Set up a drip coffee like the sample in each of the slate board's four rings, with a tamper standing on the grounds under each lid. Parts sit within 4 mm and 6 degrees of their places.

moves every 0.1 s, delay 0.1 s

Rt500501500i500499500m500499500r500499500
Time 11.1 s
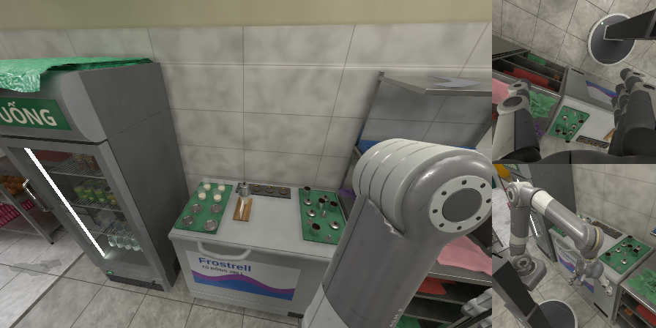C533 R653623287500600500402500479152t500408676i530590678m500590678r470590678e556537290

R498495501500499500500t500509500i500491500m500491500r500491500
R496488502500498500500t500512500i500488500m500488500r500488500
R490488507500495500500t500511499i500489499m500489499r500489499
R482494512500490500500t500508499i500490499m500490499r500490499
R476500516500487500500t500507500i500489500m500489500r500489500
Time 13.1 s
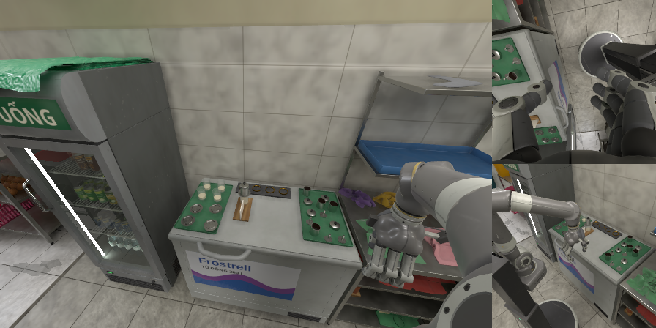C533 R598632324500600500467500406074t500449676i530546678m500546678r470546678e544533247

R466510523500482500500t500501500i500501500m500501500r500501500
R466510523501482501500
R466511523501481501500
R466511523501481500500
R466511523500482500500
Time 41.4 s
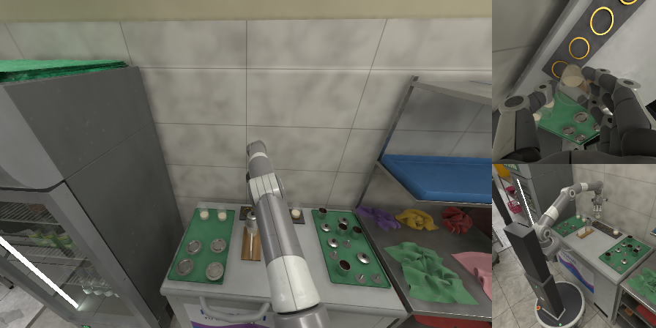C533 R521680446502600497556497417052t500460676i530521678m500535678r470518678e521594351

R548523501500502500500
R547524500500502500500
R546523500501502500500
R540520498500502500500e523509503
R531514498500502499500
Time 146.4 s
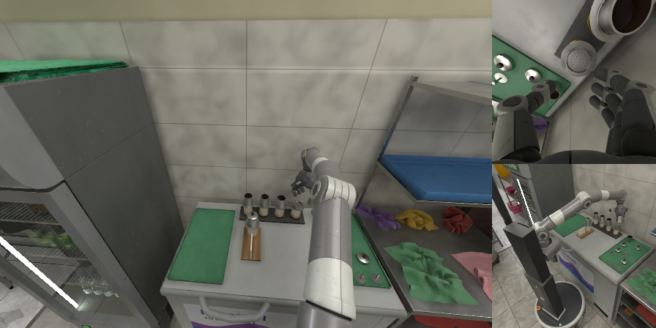C533 R591685447507599507450497586065t500454676i530542678m500543678r470543678e567594347

R549524498502491497500
R547527498502492497500
R543528498502492497500
R533524498502494498500
R523517499502496498500
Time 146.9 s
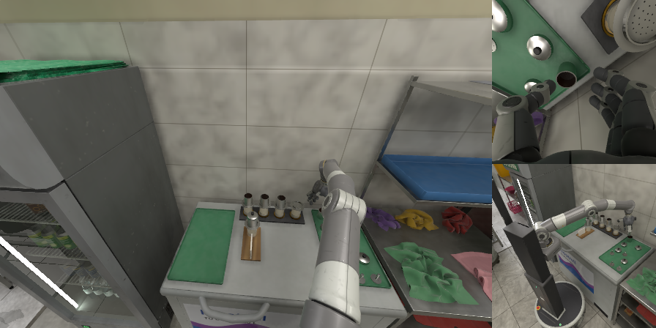C533 R617700446510599512436498577065t500454676i530542678m500543678r470543678e579607347

R511508500
hold
hold
hold
R500500500
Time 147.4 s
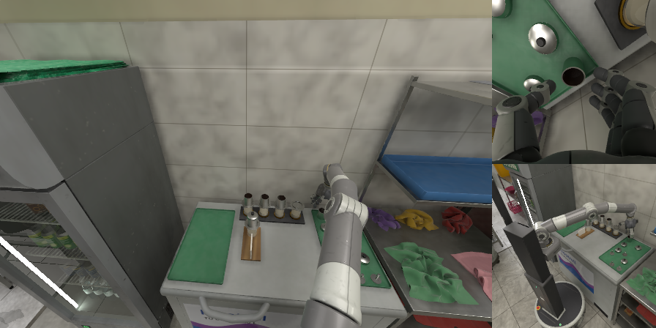C533 R621703446511598513434497575065t500454676i530542678m500543678r470543678e581611347

hold
R499500500
hold
R498500501
hold
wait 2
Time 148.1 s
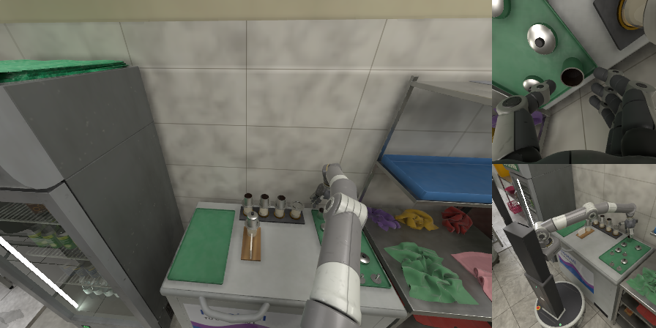C533 R621703446511598513434497575065t500454676i530542678m500543678r470543678e581611347

R501511499
R502522499
R501526500
R500521501500499500500
R499512500
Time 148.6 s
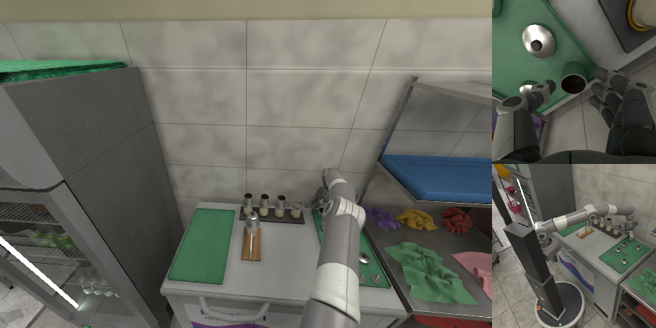C533 R621711446511599513434497575065t500454676i530542678m500543678r470543678e581616347

R500503500
hold
R501500499
hold
hold
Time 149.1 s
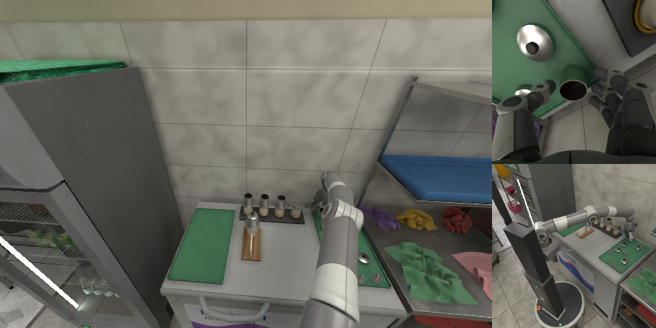C533 R621714446511599513434497575065t500454676i530542678m500543678r470543678e581618348

Rt500505500i500495500m500495500r500495500
hold
Rt500505500i500495500m500495500r500495500
Rt500505500i500495500m500495500r500495500
Rt500505500i500495500m500495500r500494500
Rt500506500i500495500m500495500
